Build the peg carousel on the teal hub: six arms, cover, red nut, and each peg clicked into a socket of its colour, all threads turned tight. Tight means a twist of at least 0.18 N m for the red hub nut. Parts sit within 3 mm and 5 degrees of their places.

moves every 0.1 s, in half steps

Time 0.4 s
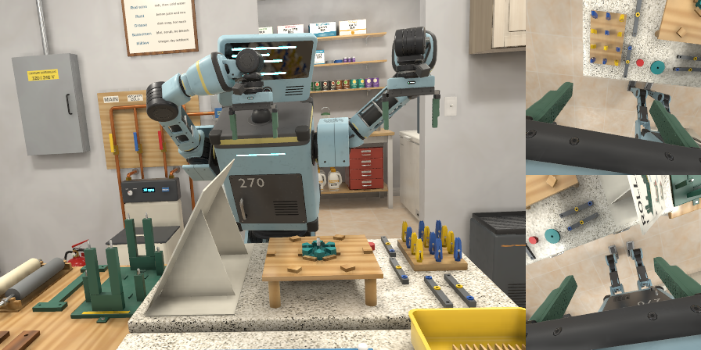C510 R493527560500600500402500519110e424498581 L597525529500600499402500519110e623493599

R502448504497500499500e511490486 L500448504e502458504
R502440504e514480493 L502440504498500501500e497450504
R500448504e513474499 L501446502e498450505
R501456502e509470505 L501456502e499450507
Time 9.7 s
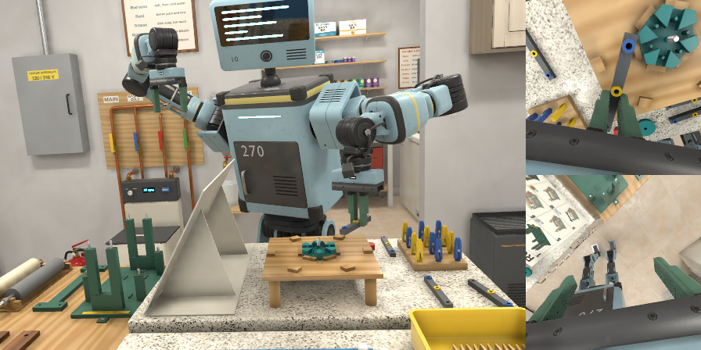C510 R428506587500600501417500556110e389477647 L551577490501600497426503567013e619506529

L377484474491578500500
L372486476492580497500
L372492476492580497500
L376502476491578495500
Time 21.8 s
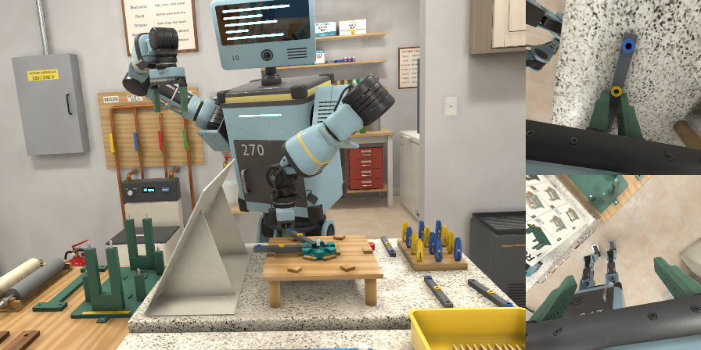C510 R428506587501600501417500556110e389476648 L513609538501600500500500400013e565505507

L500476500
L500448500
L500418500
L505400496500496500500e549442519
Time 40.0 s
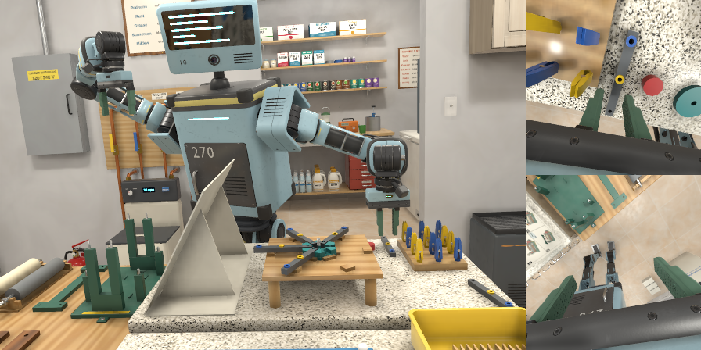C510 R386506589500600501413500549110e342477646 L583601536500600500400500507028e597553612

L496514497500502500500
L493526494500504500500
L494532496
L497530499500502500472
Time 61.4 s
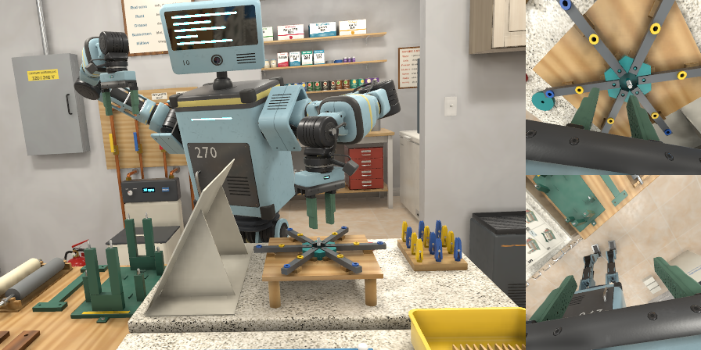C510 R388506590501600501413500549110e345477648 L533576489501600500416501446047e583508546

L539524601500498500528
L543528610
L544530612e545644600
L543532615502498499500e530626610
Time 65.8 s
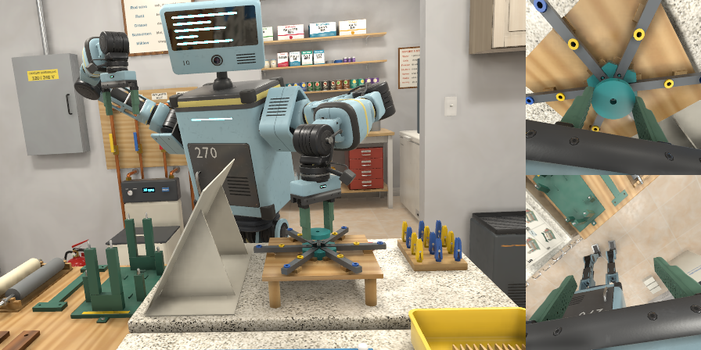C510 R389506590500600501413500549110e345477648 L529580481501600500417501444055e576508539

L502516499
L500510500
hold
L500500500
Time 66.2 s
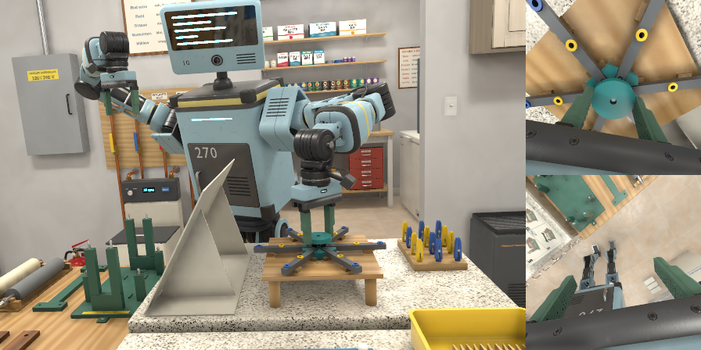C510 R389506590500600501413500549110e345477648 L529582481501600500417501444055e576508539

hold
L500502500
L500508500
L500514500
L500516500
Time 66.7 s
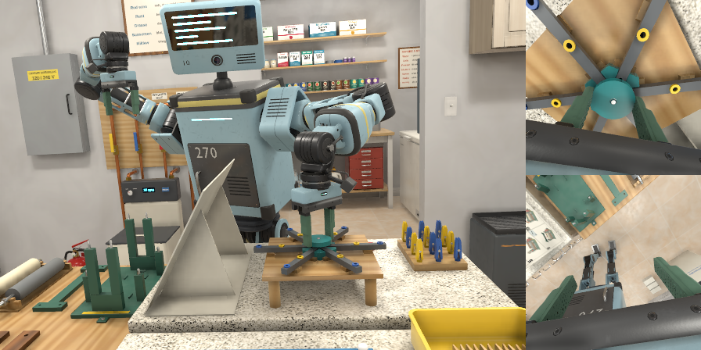C510 R389506590500600501413500549110e345477648 L529584481501600500417501444055e576508539

L500512500500500500517
L500506500
hold
hold
L500498500
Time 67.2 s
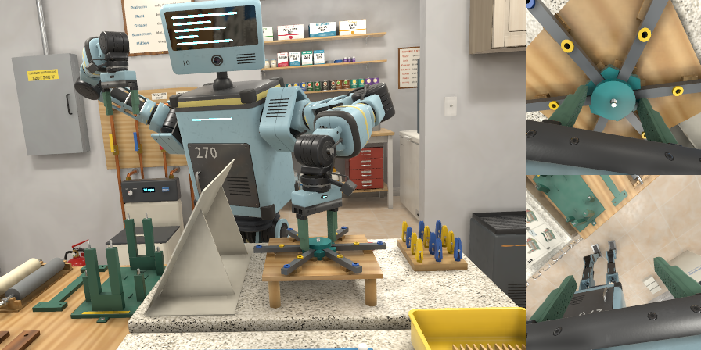C510 R389506590500600501413500549110e345477648 L529586481501600500417501444072e576509539

L503478501
L507458510500500500476
L529458537500498500500
L553472566500496500500
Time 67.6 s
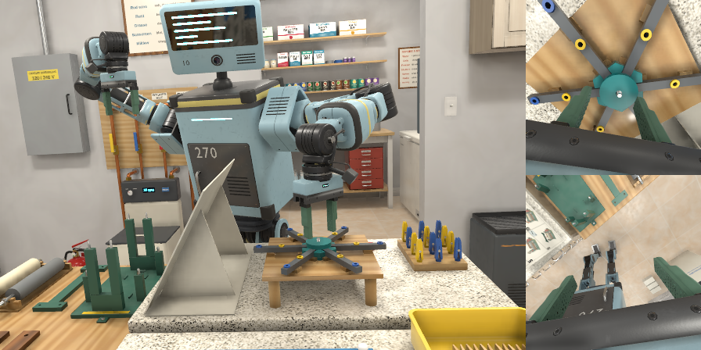C510 R388506590501600501413500549110e345477648 L532579485501600500418501443054e580509543

L569490585500496500500
L571504590502496499500
L572512592502494499500e559602596
L572514592
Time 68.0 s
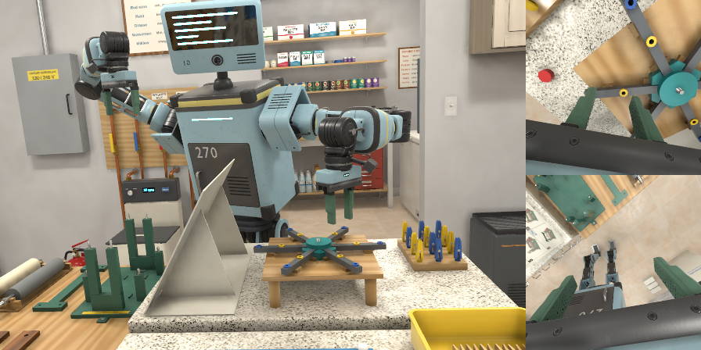C510 R389506590501600501413500549110e345477648 L546578503500600500419500441048e596529562

L575514593501496497500
L572516592501494497500e524566608
L570522588502494499500e520544612
L566536584502496499500e507538614
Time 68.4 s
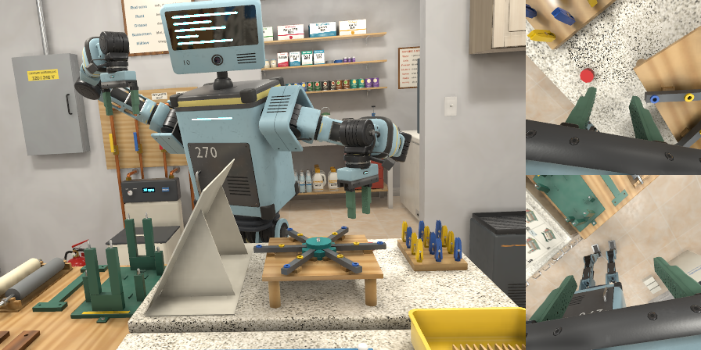C510 R389506590501600501413500549110e345477648 L562582523500600500422500438048e602545586

L549562561502496499500e501536592
L529582537
L514576516
L504554503
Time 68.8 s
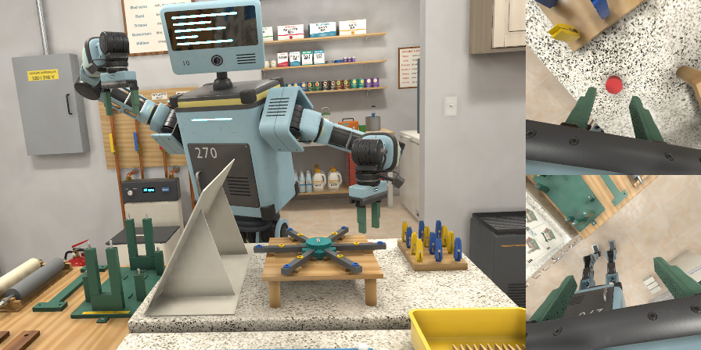C510 R389506590500600501413500549110e345477648 L569597532500600500423500437048e601551601

L500530500
L500510500
hold
hold
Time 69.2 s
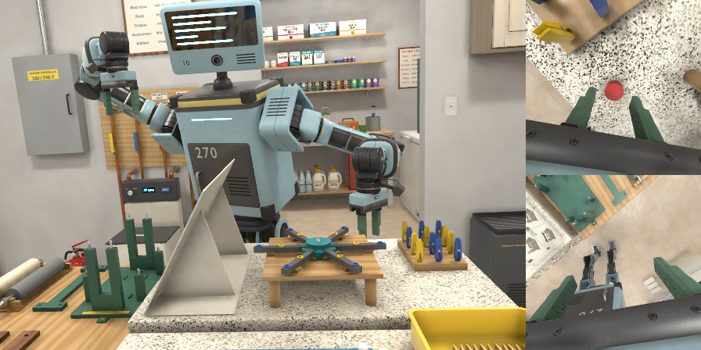C510 R389506590500600501413500549110e345477648 L569600532500600500423501437048e601551602

L499516498
L499532498
L500536500
L500532500499500498460
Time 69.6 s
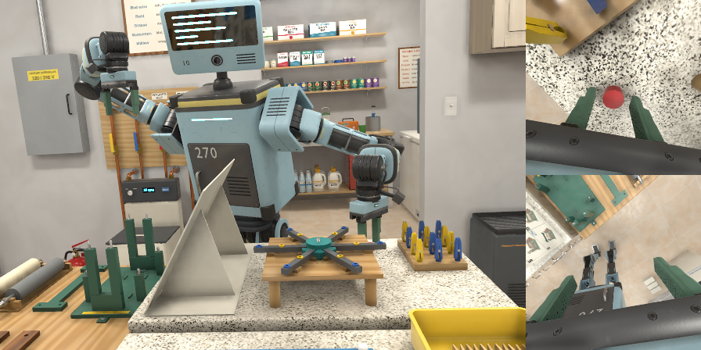C510 R389506590500600501413500549110e345477648 L569607532501600501423501437047e601552602

L500520500499500498460
L500506500500500500460
hold
L500496500
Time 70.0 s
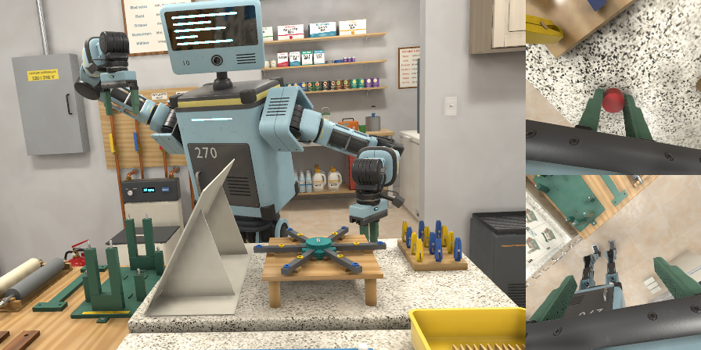C510 R389506590500600501413500549110e345477648 L569608532501600501423501437029e601553602

L500476500
L500450500
L498420501e506484495
L496400495500494500500e507478477
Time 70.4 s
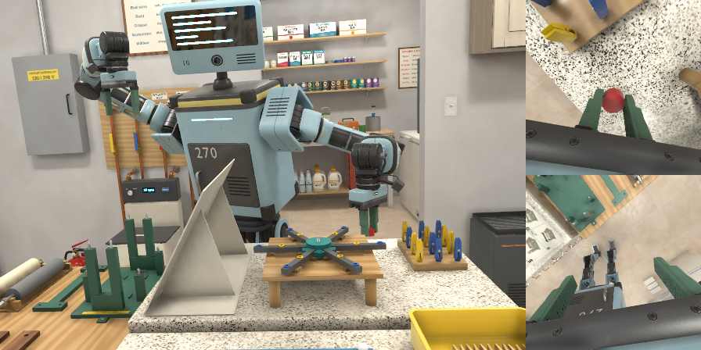C510 R389506590500600501413500549110e345477647 L569595532501600500423501436029e601551601

L481400474500472500500e508464447
L460414448500446500500e509446416
L441446426502430499500e501440394
L429470410500426500500
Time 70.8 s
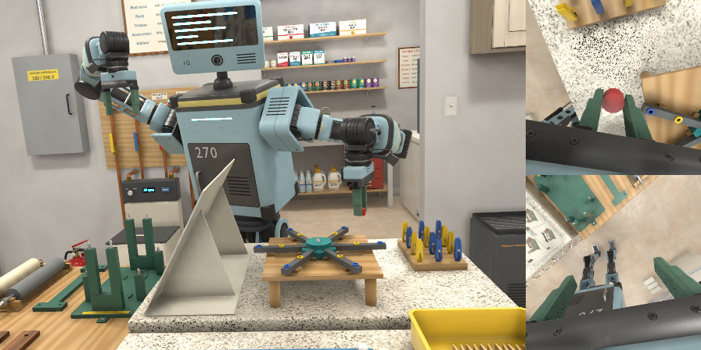C510 R389506590500600500413500549110e345477648 L559579519501600501456501410029e602541584

L427488406498424501500
L426492404498424501500
L424492403498424501500
L424492403498424501500
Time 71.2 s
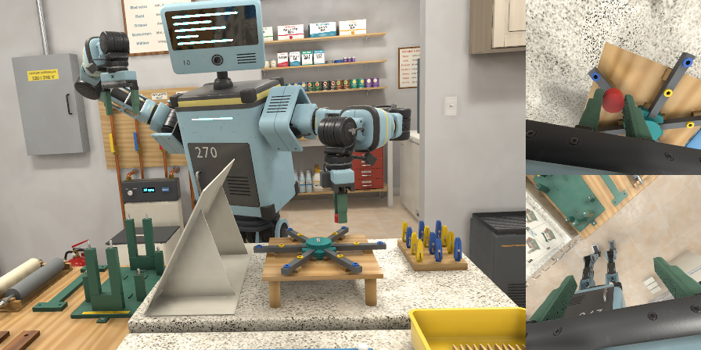C510 R389506590500600501413500549110e345477648 L543578499501600501511501401029e595524559

L428494408496426502500
L433498414496430502500
L449506433498448501500
L466514456498466501500
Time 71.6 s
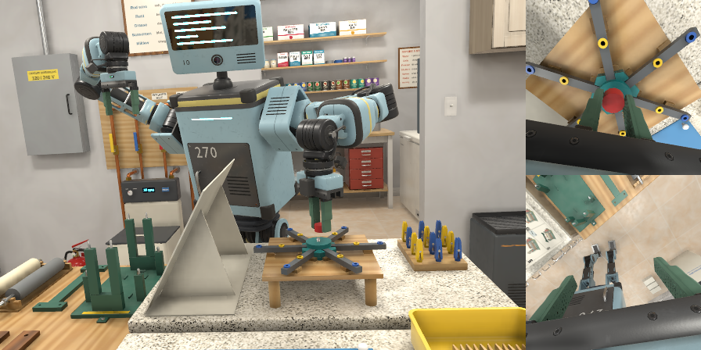C510 R388506590500600501413500549110e345477648 L530578483501600501553500415029e579509542

L485512478498482501500
L497506493
hold
hold
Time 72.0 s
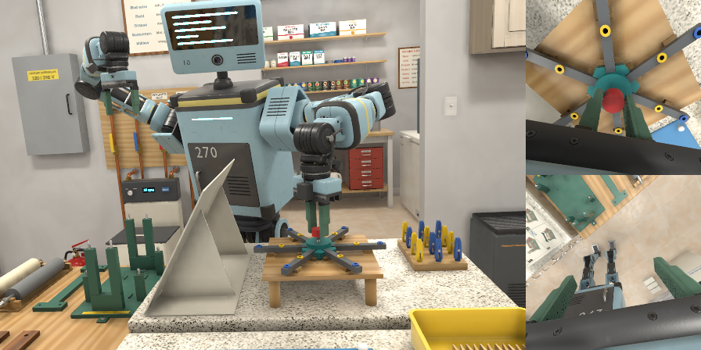C510 R389506591500600501413500549110e345477648 L529579481501600500558500418029e576508540

L501504502
L501508502e503508501
L503512501e502510499
L500514500
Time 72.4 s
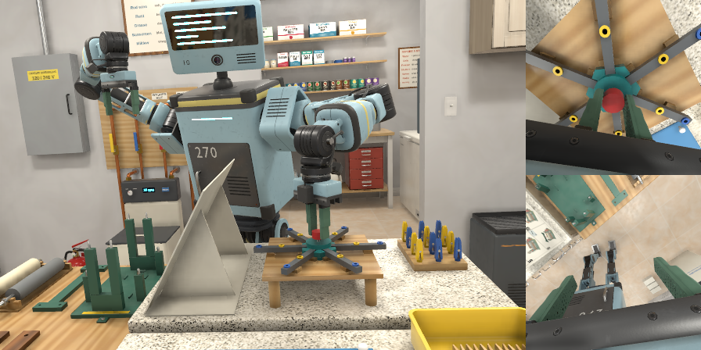C510 R389506590500600501413500549110e345477648 L529581481501600500557500418029e577509540

hold
L500502500
hold
hold
L500502500500532500500
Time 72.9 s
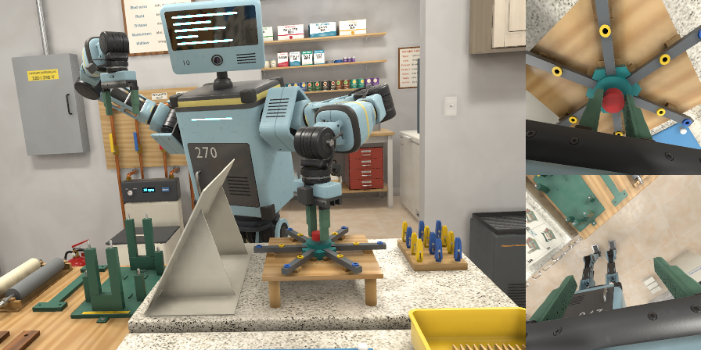C510 R389506590500600501413500549110e345477648 L529581481501600500555500416029e577509540

L500502500500568500500
L500502500500594500500
L500502500500608500500
L500502500500614500500e503508501
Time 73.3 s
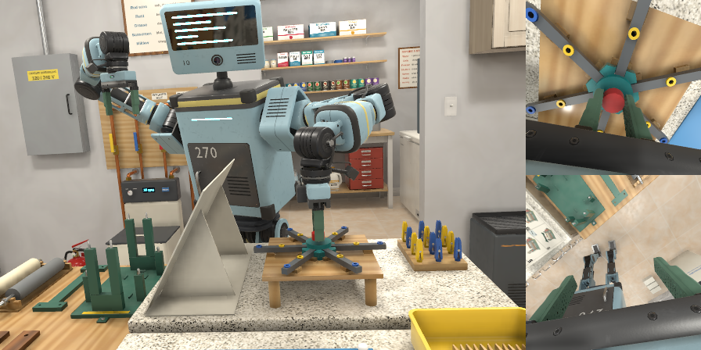C510 R389506590500600501413500549110e345477648 L529581481501600500487500401029e576509539

L500502500500616500500
L501502502501616502500
L501502502501616502500
L501502502500616500500
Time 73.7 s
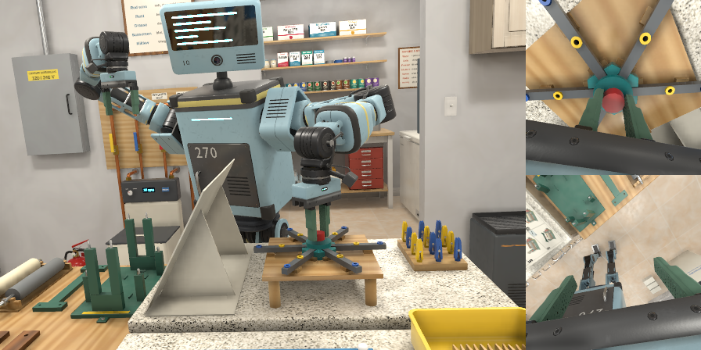C510 R388506590500600501413500549110e345477648 L529581481500600500416501446029e577510540

L501502502500614500500
L501502502500616500500e503510501
L503502501502616499500
L503502501502614499500
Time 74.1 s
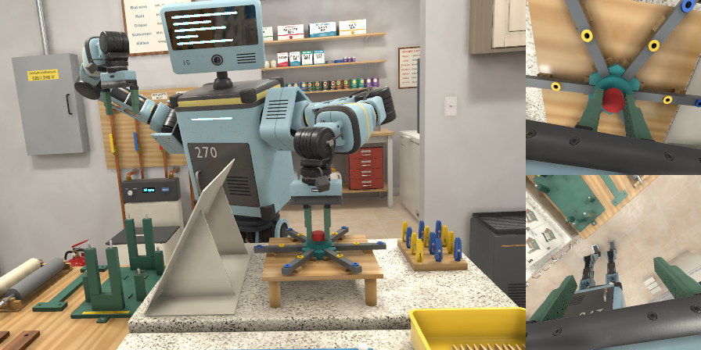C510 R389506590500600500413500549110e345477648 L529581481501600500404500529029e577511540

L503502501502614499500
L503502501500614500500
L503502501500614500500
L503502501502614499500e499506498
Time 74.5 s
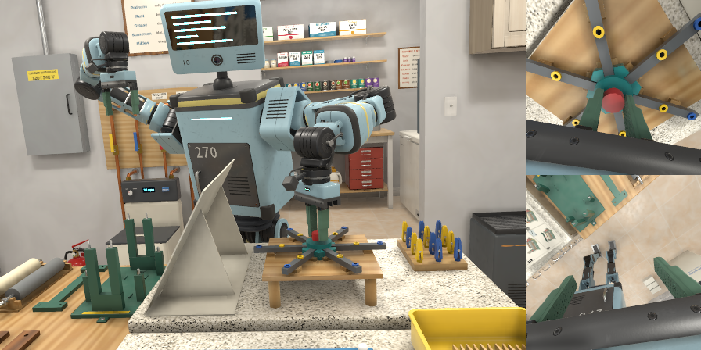C510 R388506590500600501413500549110e345477648 L529581481500600500460500592029e577510540

L503502501502616499500
L503502501500614500500e501494502
L504502500500614500500
L504502500502614499500
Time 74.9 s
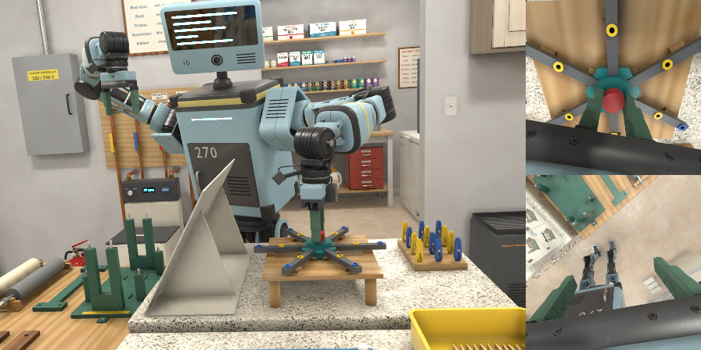C510 R388506591500600501413500549110e345477648 L529581481500600500544500590029e577510540

L504502500500616500500
L504502500500614500500
L504502498499614498500
L504502498499614498500e499506498
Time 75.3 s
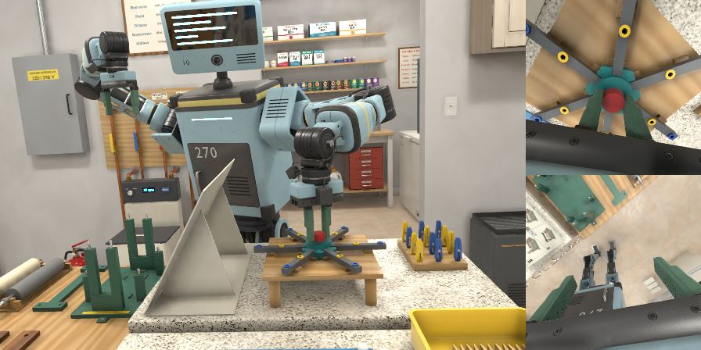C510 R388506591500600501413500549110e345477648 L529582482500600500597500525029e577510540

L502500499500614500500
L502500499500614500500
L502500499500606500500
L502500499500566500500
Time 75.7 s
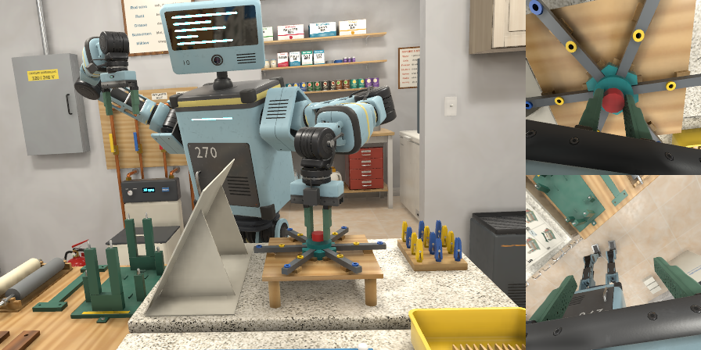C510 R389506590500600501413500549110e345477648 L529582482500600501586500449029e577510540

L502500499500524500500
hold
hold
L500500500499478498512
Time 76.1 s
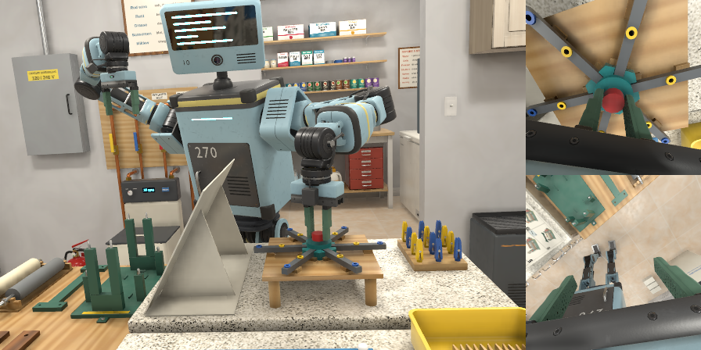C510 R389506590500600501413500549110e345477648 L529582482500600501585500447029e577510540

L500500500499452498500
L500500500500424500500
L500500500500404500500
L500500500500396500500
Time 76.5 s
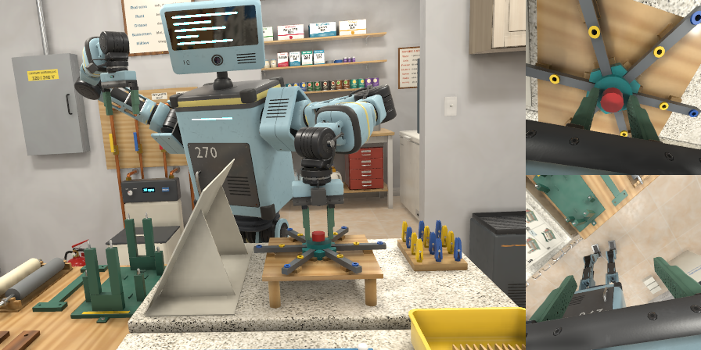C510 R389506590500600501413500549110e345477648 L529582481500600500600500505041e577510540

L500500500500392500500
L500500500502392499500
L500500500502392499500
L500500500500392500500
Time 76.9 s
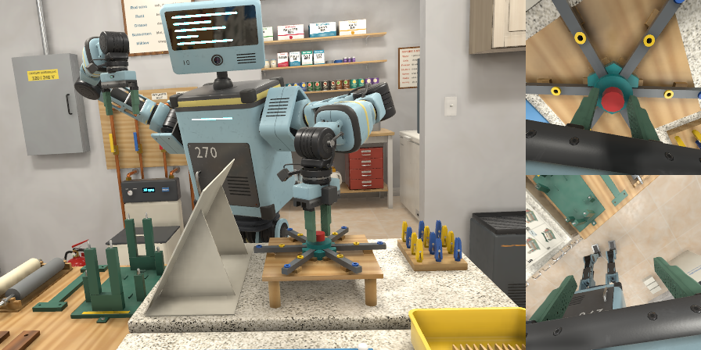C510 R389506590500600501413500549110e345477648 L529582481500600501565499576041e576508539

L500500500500394500500
L500498500500394500500
L500500500499392498500
L498500501502392499500e500502500
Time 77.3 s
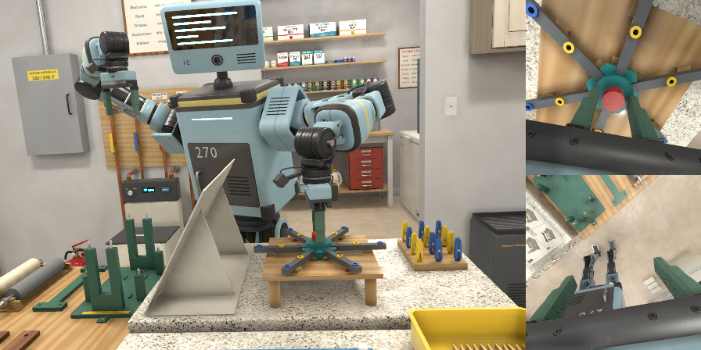C510 R389506590500600501413500549110e345477648 L529582481501600500490500600041e576507540

L498500501502392499500
L500502500500392500500
L499500498500392500500
L500500500500392500500
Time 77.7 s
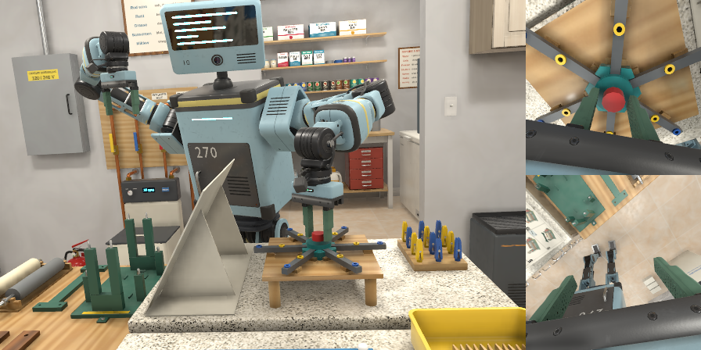C510 R389506590500600501413500549110e345477648 L529582481500600501421500561041e576507539

L500500500500392500500
L500500500500394500500e500500500
L500500500500394500500
L500500500500392500500
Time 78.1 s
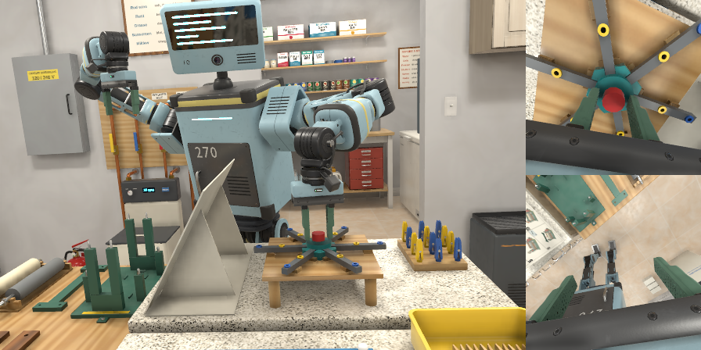C510 R389506590500600501413500549110e345477648 L529582481500600500401500485041e576506539

L500500500502392499500
L500500500500392500500
L500500500500394500500e500500500
L500500500500394500500
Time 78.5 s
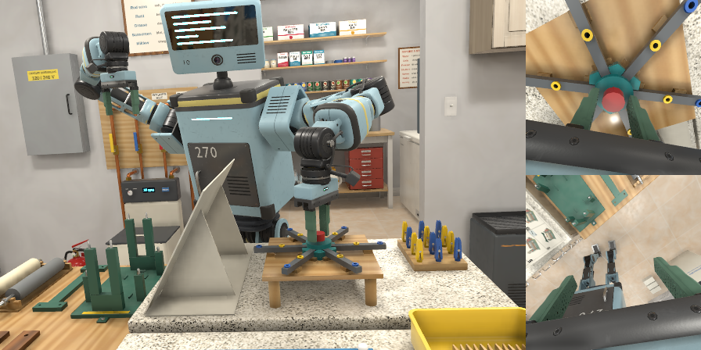C510 R389506590500600501413500549110e345477648 L529581481500600500443501418041e575505539

L500500500500392500500
L500500500500392500500
L500500500502392499500
L500500500500392500500e496496497
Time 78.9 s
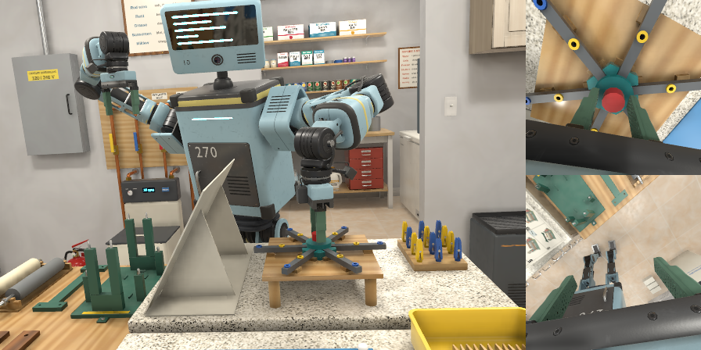C510 R389506590500600501413500549110e345477648 L529581481500600501521501402041e574503539

L500500500499400498500
L500500500500438500500
L498498501500478500500
hold
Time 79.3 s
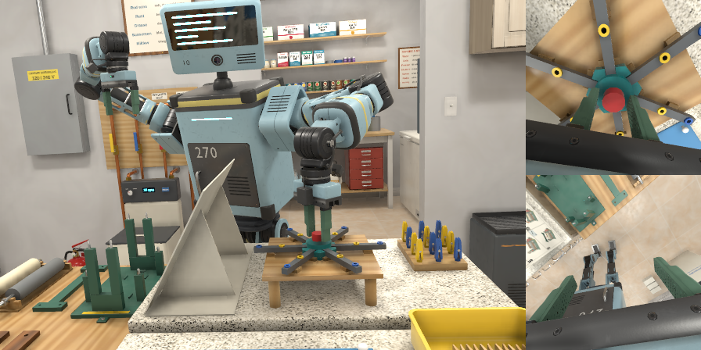C510 R389506590500600501413500549110e345477648 L529582482501600501556500417041e574502539

L500500500
L500500500500504500460
L500500500500522500500
L500500500500546500500
